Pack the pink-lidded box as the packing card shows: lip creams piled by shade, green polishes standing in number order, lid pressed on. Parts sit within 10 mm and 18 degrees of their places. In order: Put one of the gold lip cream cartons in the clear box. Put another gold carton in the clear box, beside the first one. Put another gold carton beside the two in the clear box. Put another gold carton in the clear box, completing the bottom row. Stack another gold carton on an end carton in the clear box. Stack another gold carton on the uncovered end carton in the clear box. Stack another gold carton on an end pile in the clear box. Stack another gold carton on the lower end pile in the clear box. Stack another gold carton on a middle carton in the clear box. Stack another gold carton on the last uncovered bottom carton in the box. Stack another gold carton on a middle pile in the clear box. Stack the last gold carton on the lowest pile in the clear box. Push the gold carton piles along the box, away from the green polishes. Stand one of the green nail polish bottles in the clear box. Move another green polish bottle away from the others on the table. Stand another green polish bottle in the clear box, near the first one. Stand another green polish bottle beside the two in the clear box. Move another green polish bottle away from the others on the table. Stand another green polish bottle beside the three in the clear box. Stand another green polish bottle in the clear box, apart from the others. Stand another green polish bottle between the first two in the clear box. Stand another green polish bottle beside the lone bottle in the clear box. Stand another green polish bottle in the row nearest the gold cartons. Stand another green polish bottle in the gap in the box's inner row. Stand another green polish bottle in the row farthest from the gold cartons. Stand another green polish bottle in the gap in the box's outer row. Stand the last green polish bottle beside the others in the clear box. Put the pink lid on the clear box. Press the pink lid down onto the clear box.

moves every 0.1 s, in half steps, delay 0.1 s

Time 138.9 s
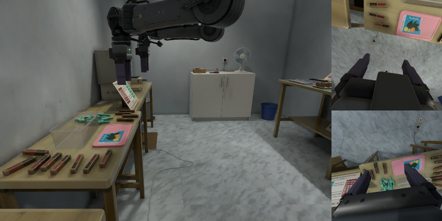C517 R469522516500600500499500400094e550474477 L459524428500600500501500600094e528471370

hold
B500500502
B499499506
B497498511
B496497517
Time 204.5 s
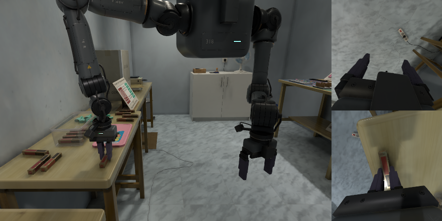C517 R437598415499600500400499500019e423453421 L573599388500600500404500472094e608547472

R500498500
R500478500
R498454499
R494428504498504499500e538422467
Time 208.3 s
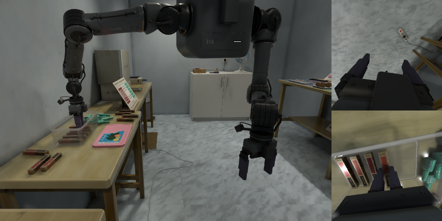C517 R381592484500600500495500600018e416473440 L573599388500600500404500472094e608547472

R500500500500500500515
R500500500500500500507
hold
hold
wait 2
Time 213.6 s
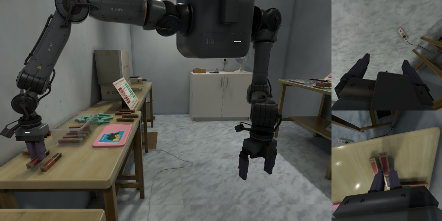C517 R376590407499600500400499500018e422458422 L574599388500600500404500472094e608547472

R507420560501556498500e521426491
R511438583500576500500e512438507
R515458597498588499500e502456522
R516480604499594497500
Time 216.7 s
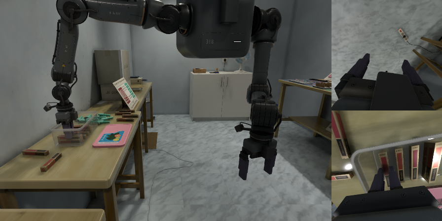C517 R382592454500600500495500600018e417457434 L573599388500600500404500472094e608547472

hold
hold
R500488500
R500468500
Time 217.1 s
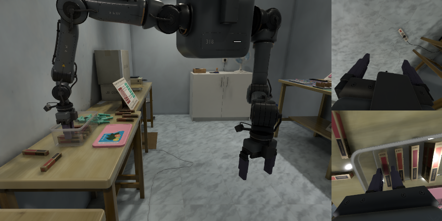C517 R382592454500600500495500600025e417457434 L573599388500600500404500472094e608547472

R499442502
R499418504
R499408491500488500500
R502412467501466498500
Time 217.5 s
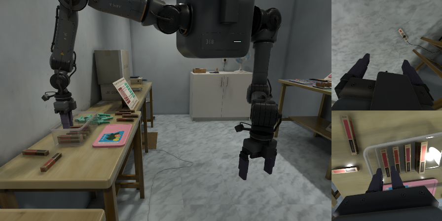C517 R382577454499600500494500600025e420447432 L573599388500600500404500472094e608547472

R504442437501440498500
R505484412500416500500
R507518400500400500500
R507534396501396498500e508524460
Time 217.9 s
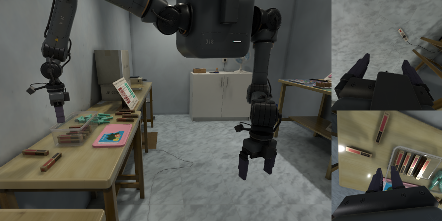C517 R383567442499600500453500588025e425435426 L573599388500600500404500472094e608547472

R507548402501402498500e503538465
R504562410500410500500
R504564427500426500500
R503552446500444500500
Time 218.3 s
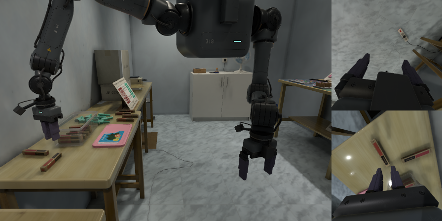C517 R384580418500600500403500526025e426443419 L573599388500600500404500472094e608546472

R503534465499462502500
R501518479497480501500
R499508491500492500500
R499502497500498500500
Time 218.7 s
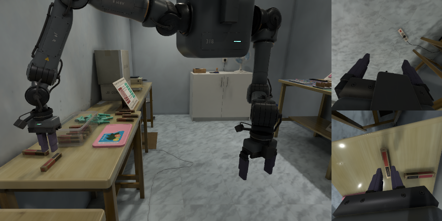C517 R385586411500600500400500502025e425450419 L574599388500600500404500472094e608546472

hold
hold
hold
R501516498500500500508
R501532498
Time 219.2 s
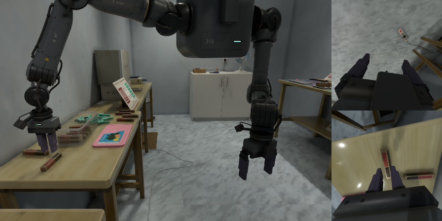C517 R385586411500600500400500501025e424451419 L573599388500600500404500472094e608547472

R502542501500502500500
R500544500
R500534500
R500520500
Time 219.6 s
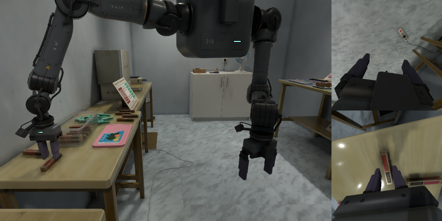C517 R385595411500600500400500502033e422458422 L573599388500600500404500472094e608547472

R499508497
hold
hold
hold
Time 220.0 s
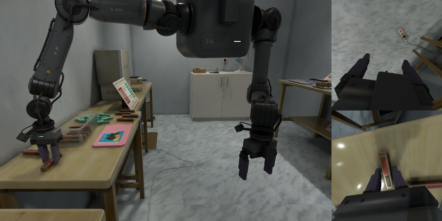C517 R385597411500600500400500502033e421460424 L573599388500600500404500472094e608546472

R500500500500500500493
hold
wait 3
R500500500500500500493
hold
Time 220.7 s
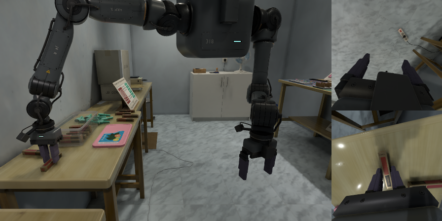C517 R385598411500600500400500502020e421460424 L573599388500600500404500472094e608547472

R500500500500500500493
hold
hold
R500490500
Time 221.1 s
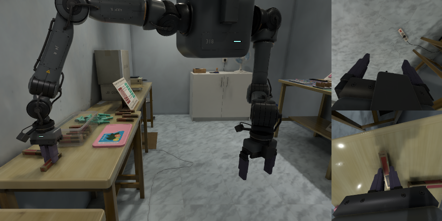C517 R385597411500600500400500502018e421460424 L573599388500600500404500472094e608547472

R500474500
R499450502
R499428502500502500500
R498414516500510500500
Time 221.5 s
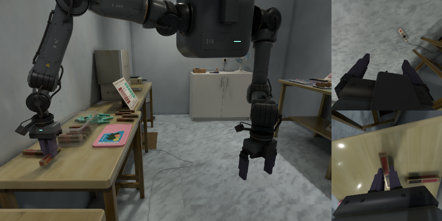C517 R385589411500600500400500502018e423455421 L574599388500600500404500472094e608547472

R497410542501524498500
R497424570501540498500
R495448592500552500500
R495472605500560500500
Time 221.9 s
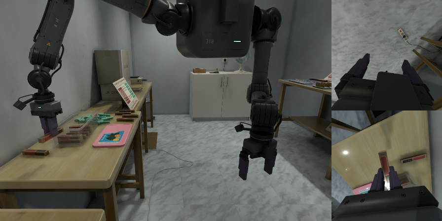C517 R384573419499600500402499520018e428439418 L573599388500600500404500472094e608546472

R495492609501564498500e486504527
R497502612501566498500e481516529
R497502612500566500500e478522530
R495502611500564500500
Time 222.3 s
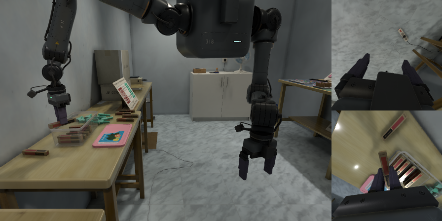C517 R383569446500600500427500568018e425439424 L573599388500600500404500472094e608547472

R495502611500564500500
R494502607499562502500
R496500603500560500500
R495500588500552500500
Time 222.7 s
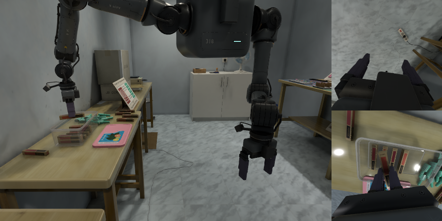C517 R382570470500600500467500594018e420446431 L573599388500600500404500472094e608546472

R496500567500540500500
R498500544500526500500
R500502523500514500500
R498502510
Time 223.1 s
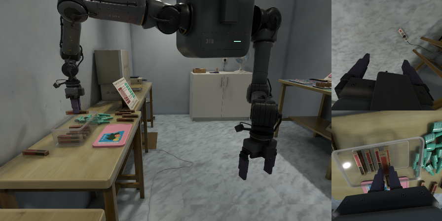C517 R381570483500600500494500600018e417455435 L573599388500600500404500472094e608546472

R499500504500502500500
hold
hold
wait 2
R500514500
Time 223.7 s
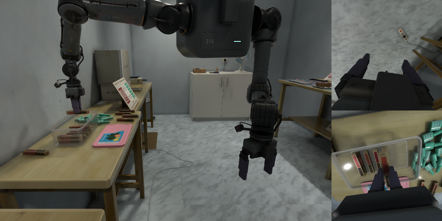C517 R381570484500600500495500600018e417457436 L573599388500600500404500472094e608546472

R500532500
R500552500
R500562500
R500556500
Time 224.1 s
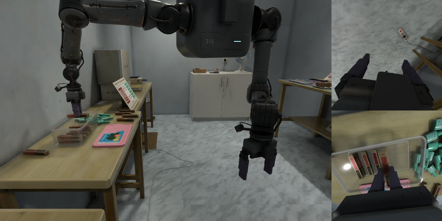C517 R381577484500600500495500600018e416461437 L573599388500600500404500472094e608546472

R500540500
R500524500
R498514499
hold
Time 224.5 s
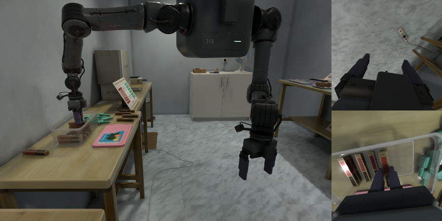C517 R381586484500600500495500600018e416469439 L574599388500600500404500472094e608546472

hold
hold
R500500500500500500515
R500500500500500500507
hold
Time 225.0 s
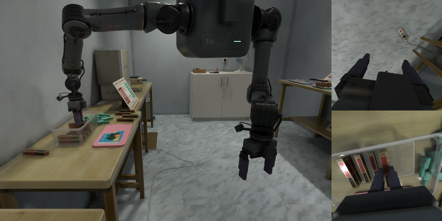C517 R381587484500600500495500600018e416469439 L573599388500600500404500472094e608546472

hold
R502488501
R502468501
R498442499
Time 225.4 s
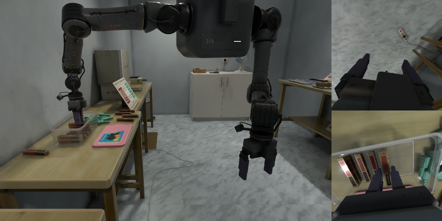C517 R381585484500600500495500600025e416468439 L574599388500600500404500472094e608546472

R498416499
R495416474500502500500e512428474
R484440434503506499500e518424468
R478470404503508499500e521432467
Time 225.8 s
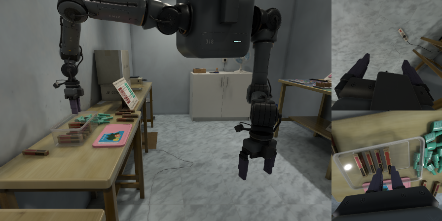C517 R380569480499600500497500600025e417455435 L573600388500600500404500472094e608547472

R474494388504508500500
R473508383504510500500
R472510381504510500500
R471508382504510500500
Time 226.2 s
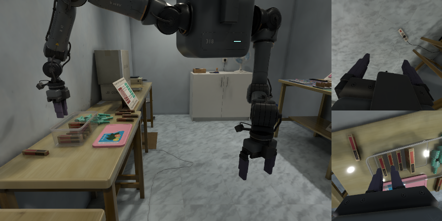C517 R374568456500600503504497600025e421444429 L573599388500600500404500472094e608546472

R470508380504510500500
R474524394504508501500
R481554418504506501500
R489570449502504501500
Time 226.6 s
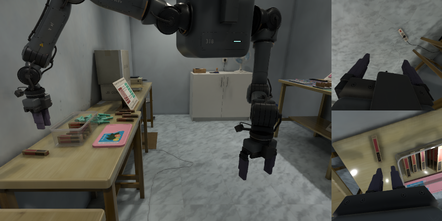C517 R368572431501600506510494599025e422444427 L573599388500600500404500472094e608546472

R496568482
R499552497
R499528502
R500510500
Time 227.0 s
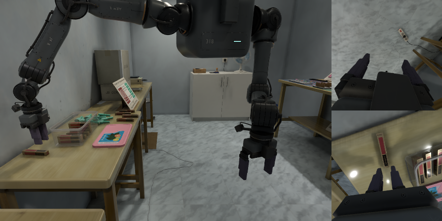C517 R368585427501600507512493599025e419456429 L574599388500600500404500472094e608546472

hold
R500502500
hold
hold
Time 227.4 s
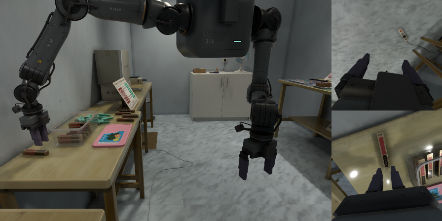C517 R367586427500600507512493599025e419457429 L573599388500600500404500472094e608546472

R499516502500500500508
R499532502
R501544503
R501544503
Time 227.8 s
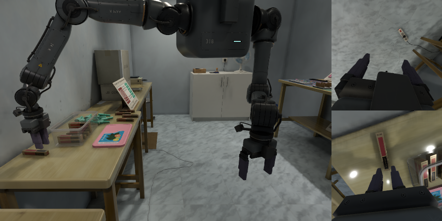C517 R367590427501600507512493599032e418460430 L573599388500600500404500472094e608546472

R501534503
R500520500
R498508499
hold
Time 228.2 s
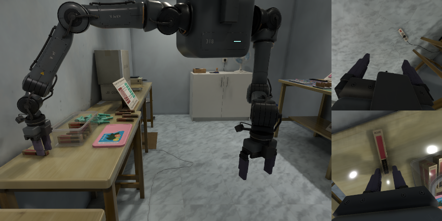C517 R368597427501600507512493599033e418467432 L574599388500600500404500472094e608546472

R500500500
hold
R500500500500500500493
hold
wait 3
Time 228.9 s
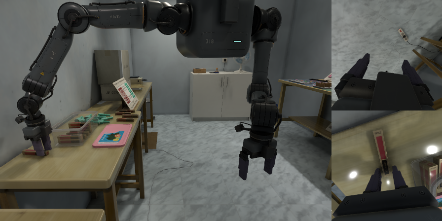C517 R367597427500600507512493599031e418467432 L573599388500600500404500472094e608546472

R500500500500500500493
hold
R500500500500500500493
hold
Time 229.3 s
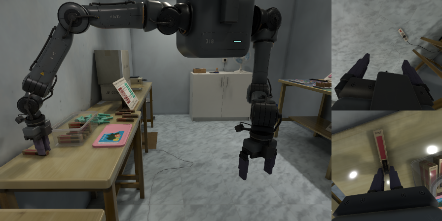C517 R367597427500600507512493599019e418467432 L573599388500600500404500472094e608546472

hold
R500498500
R500484500
R500462500
R498436499
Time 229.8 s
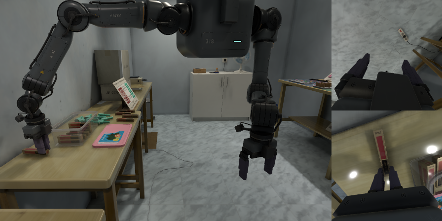C517 R368594428500600507512493599018e418466432 L574599388500600500404500472094e608546472

R498416499
R500402500
R506398502
R522416521499496497500
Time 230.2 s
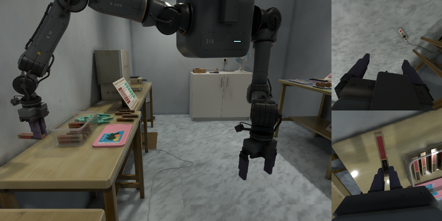C517 R367575427500600507512493599018e421450427 L573599388500600500404500472094e608546472

R543442546496492499500e525438486
R561480566496490499500
R571508573496488499500
R573520574494486500500
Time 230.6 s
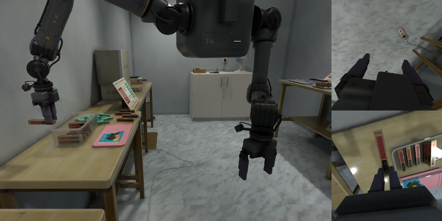C517 R378566438500600504505496600018e426436424 L573599388500600500404500472094e608546472

R566518569494488500500
R554516556496492499500
R538512540498494499500
R522506526
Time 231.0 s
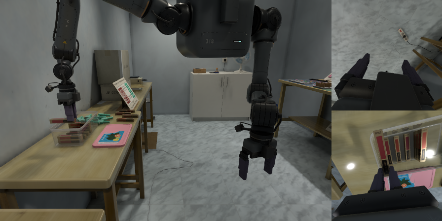C517 R391569452500600501497499600018e425437425 L574599388500600500404500472094e608546472

R510502512500498500500
R503502503500498500500
R500500500
hold
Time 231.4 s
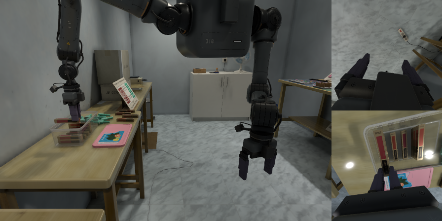C517 R393570454500600500495500600018e425438425 L573599388500600500404500472094e608546472

hold
hold
R498514499
R498532499
R500550500
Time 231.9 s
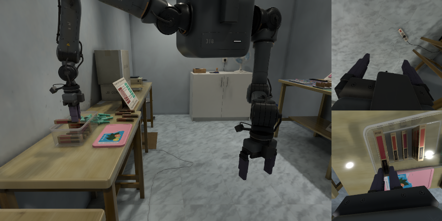C517 R393571454500600500495500600018e424438426 L573599388500600500404500472094e608546472

R500560500
R500554500
R500538500
R500524500
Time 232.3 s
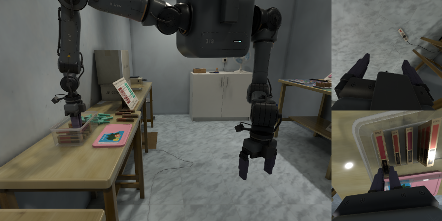C517 R393584454500600500495500600018e421447428 L574599388500600500404500472094e608546472

R500514500
hold
hold
hold
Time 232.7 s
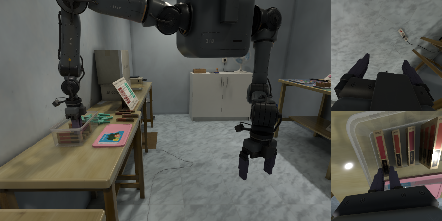C517 R393586454500600500496500600018e420450429 L573599388500600500404500472094e608546472

R500500500500500500514
R500500500500500500507
hold
hold
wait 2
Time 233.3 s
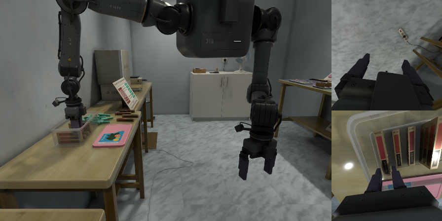C517 R393586454500600500496500600032e420450429 L573599388500600500404500472094e608546472

R500496500
R500478500
R499456502
R497432503
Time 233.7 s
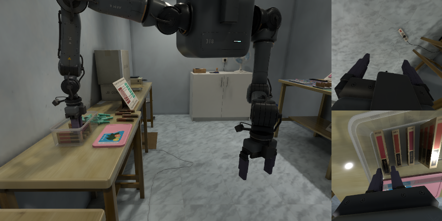C517 R393584454500600500496500600025e420448429 L574599388500600500404500472094e608546472

R497418503
R499422502
R503438499
R503462497
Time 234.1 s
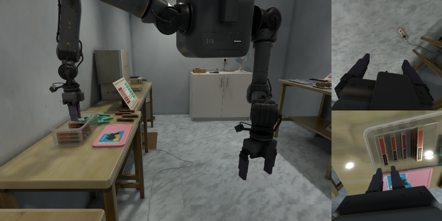C517 R393568455500600500496500600025e425436425 L573599388500600500404500472094e608546472

R503484497
R501496498
hold
hold
